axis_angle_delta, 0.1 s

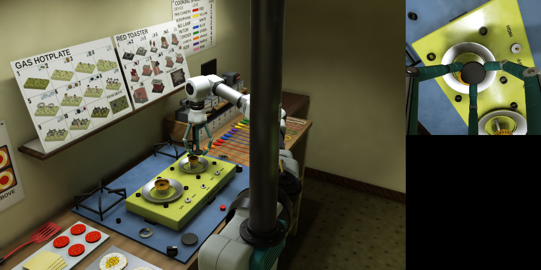R 544 -642 144, 0 0 -100, -57 82 0, 39, tips 0 -27 199, 23 13 199, -22 12 199. Base. Camera -215 536 914, 47 -76 -44, -85 -52 -1

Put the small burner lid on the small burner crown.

position: 1.5 1.5 -0.7; rotation: 0.46 -0.89 0.03 0.3; gripper: 2.5; thumb: 0.0 0.5 -0.1; index: -0.8 -0.6 -0.2; middle: 0.8 -0.4 -0.2
base: 0.0 0.0 0.0
